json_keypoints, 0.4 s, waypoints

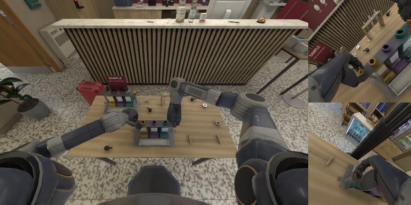R 404 -126 151, 0 0 -100, -100 9 0, 15, tips 15 30 124, 24 59 125, 7 61 126, -10 43 56, -22 42 51. L 404 126 153, 1 0 -100, -97 24 -1, 15, tips 15 -32 124, 24 -63 125, 6 -61 125, -10 -43 55, -22 -42 50. Base. Head 0 52. Camera 109 2 724, 61 0 -79, 0 -100 0
{"right": {"points": [403.9, -126.0, 271.0, 421.5, -127.6, 151.1, 386.6, -124.5, 151.0], "thumb": [15.2, 30.1, 124.1], "index": [24.1, 58.9, 125.0], "middle": [7.1, 61.4, 125.7], "ring": [-9.7, 43.2, 55.7], "little": [-21.8, 41.8, 51.2]}, "left": {"points": [402.7, 126.2, 272.8, 386.6, 130.7, 152.7, 420.6, 122.2, 152.9], "thumb": [15.0, -31.8, 123.9], "index": [24.3, -62.5, 125.3], "middle": [5.9, -61.1, 125.3], "ring": [-9.8, -43.1, 55.4], "little": [-22.0, -41.6, 50.4]}, "base": [0.0, 0.0, 0.000], "head": [0.001, 0.907]}

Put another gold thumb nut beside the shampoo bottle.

{"right": {"points": [404.0, -126.7, 271.0, 414.4, -127.7, 151.1, 394.3, -126.0, 151.0], "thumb": [19.3, 52.1, 117.1], "index": [22.1, 49.4, 121.4], "middle": [5.5, 49.1, 120.5], "ring": [-9.8, 43.4, 55.5], "little": [-21.5, 41.8, 51.2]}, "left": {"points": [405.5, 126.2, 272.5, 396.6, 131.3, 152.5, 413.9, 120.6, 152.5], "thumb": [17.5, -52.7, 116.4], "index": [21.9, -51.3, 121.8], "middle": [6.0, -51.7, 121.3], "ring": [-10.1, -42.5, 56.0], "little": [-21.5, -41.6, 50.8]}, "base": [-0.1, 0.0, 0.000]}
